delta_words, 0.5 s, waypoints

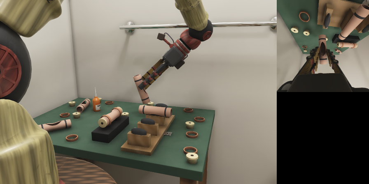R 18 200 877, -71 70 11, -16 0 -99, 29. Camera 336, -1 26 97, 100 2 0

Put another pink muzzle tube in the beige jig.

R right 8 down 50 near 7 tipaway 4 cw 4 tipleft 18 close 9
